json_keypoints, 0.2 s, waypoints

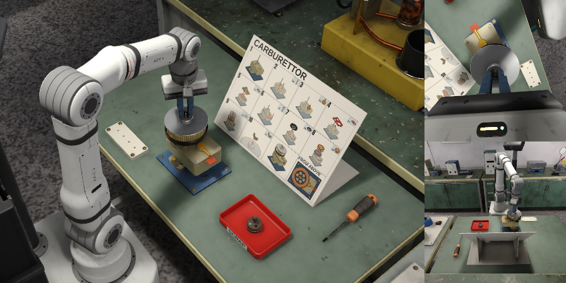R 415 130 194, -1 -1 -100, -92 38 1, 12. Base. Camera -184 -829 1292, 40 55 -73, 81 -58 0
{"arm": {"points": [415.8, 130.9, 314.1, 429.7, 124.1, 194.0, 399.7, 136.5, 194.2]}, "base": [0.0, 0.0, 0.000]}

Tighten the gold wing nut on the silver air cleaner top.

{"arm": {"points": [416.5, 133.1, 314.8, 445.2, 119.1, 194.8, 386.1, 144.8, 194.9]}, "base": [0.5, -0.1, 0.001]}
